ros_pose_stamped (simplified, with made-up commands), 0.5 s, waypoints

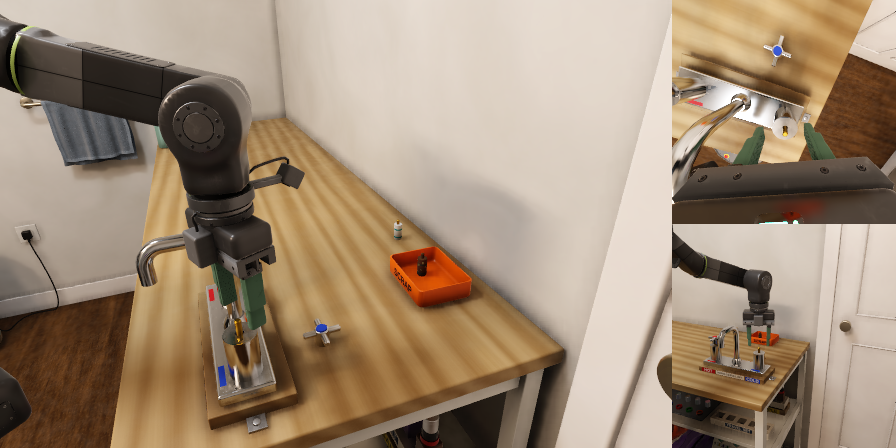R 311 -504 955, 0 0 -100, -27 -96 0, 56. Camera 22 -834 1262, 76 49 -44, 52 -85 -5
pose: {position: {x: 0.3113, y: -0.5045, z: 0.9550}, orientation: {x: 0.990, y: -0.138, z: 0.001, w: 0.002}}
gripper: {position: 0.0557}

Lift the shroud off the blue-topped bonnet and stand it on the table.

pose: {position: {x: 0.3029, y: -0.5028, z: 0.9143}, orientation: {x: 0.989, y: -0.151, z: 0.000, w: 0.001}}
